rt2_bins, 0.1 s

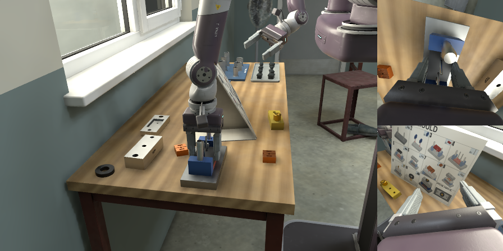R 348 -223 201, 68 59 -44, 73 -62 30, 94. L 434 349 49, 0 -1 -100, 100 2 0, 56. Base. Camera 261 1078 471, 26 -87 -41, -97 -26 -6

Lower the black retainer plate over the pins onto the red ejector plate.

0 128 128 128 128 128 128 0 128 128 128 128 128 127 132 128 128 128
